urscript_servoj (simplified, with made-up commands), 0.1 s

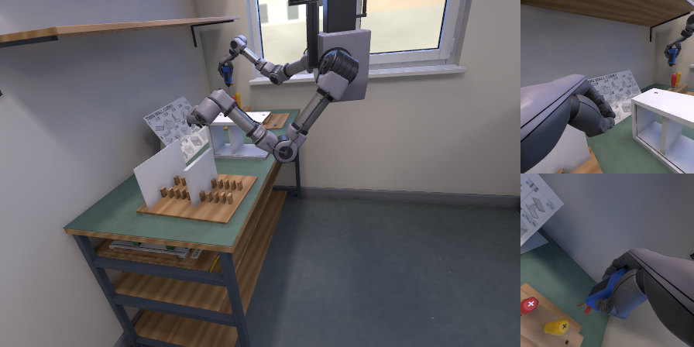R joints 53 47 75 32 -89 -12, 576 -656 1131, 6 -20 -98, 99 -14 9, 36, tips 15 22 124, 23 73 125, 5 72 125, -13 72 121, -32 67 109. L joints 34 6 106 62 -87 -1, 583 98 1057, -2 -66 -75, -76 50 -42, 0, tips 14 -39 123, 20 -48 125, 5 -50 124, -11 -51 122, -37 -88 109. Torso joints 417. Base. Camera 272 1283 1417, 8 -88 -47, -99 -3 -11
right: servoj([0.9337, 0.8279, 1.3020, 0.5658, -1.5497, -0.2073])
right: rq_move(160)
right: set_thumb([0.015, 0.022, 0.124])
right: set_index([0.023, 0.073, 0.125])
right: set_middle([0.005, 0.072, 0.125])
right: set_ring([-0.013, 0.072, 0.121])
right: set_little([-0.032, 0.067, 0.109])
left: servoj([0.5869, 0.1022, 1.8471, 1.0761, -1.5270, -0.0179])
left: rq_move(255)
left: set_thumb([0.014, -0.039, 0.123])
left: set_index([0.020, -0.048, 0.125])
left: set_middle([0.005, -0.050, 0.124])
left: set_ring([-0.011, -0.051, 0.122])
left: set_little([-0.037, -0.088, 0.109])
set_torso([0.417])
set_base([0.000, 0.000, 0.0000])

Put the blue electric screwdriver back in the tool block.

right: servoj([1.0340, 0.9129, 1.1395, 0.6724, -1.6006, -0.2743])
right: rq_move(200)
right: set_thumb([0.019, 0.061, 0.109])
right: set_index([0.022, 0.053, 0.120])
right: set_middle([0.005, 0.059, 0.121])
right: set_ring([-0.013, 0.065, 0.120])
left: servoj([0.5882, 0.1005, 1.8454, 1.0744, -1.5284, -0.0186])
left: set_thumb([0.015, -0.042, 0.122])
left: set_index([0.020, -0.051, 0.125])
left: set_middle([0.005, -0.049, 0.125])
left: set_ring([-0.012, -0.051, 0.122])
set_base([0.000, 0.000, 0.0001])
